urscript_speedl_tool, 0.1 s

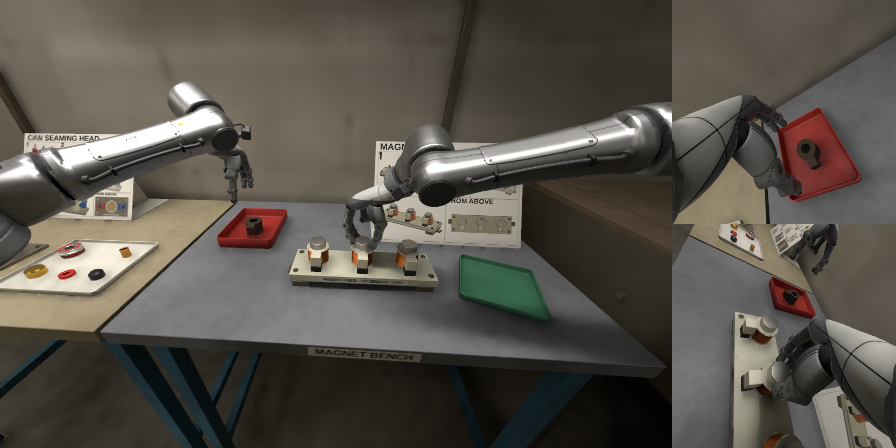R 63 295 458, 1 100 -1, -79 1 61, 29, tips 15 26 134, 26 72 135, 6 70 135, -11 46 60. L -258 231 612, 0 100 0, 6 0 -100, 89, tips 10 2 134, 26 -104 135, 7 -104 135, -11 -44 71. Camera 390, 0 48 88, 100 0 0

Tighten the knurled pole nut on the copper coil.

speedl(in_tool([0.000, 0.000, 0.000, -0.03, 0.02, 1.75]), a=5) # right
rq_move(219) # right
set_thumb([0.000, 0.009, 0.000]) # right
set_index([0.000, 0.000, 0.000]) # right
set_middle([0.000, 0.000, 0.000]) # right
set_ring([0.000, 0.000, 0.000]) # right
speedl(in_tool([0.002, -0.003, 0.002, 0.00, 0.00, 0.00]), a=5) # left
rq_move(35) # left
set_thumb([0.000, 0.000, 0.000]) # left
set_index([0.000, 0.000, 0.000]) # left
set_middle([0.000, 0.000, 0.000]) # left
set_ring([0.000, 0.000, 0.000]) # left
